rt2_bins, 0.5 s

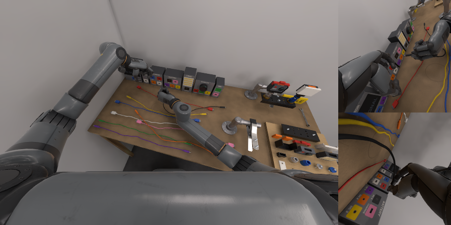R 607 22 920, 98 -7 -17, 7 100 2, 0, tips 25 42 122, 25 59 122, 6 35 77, -12 33 68. L 644 145 976, 0 -6 -100, -52 85 -5, 19, tips 17 -22 108, 26 -71 109, 6 -44 74, -13 -40 66. Base. Head 0 58. Camera 119 0 1439, 53 0 -85, 0 -100 0

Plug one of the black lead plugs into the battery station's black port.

0 166 118 116 128 130 85 255 128 128 128 128 128 128 128 128 128 128 128 128 129 131 128 128 128 128 204 128 128 128 128 128 128 128 128 128 128 128 128 128 128 128 128 128
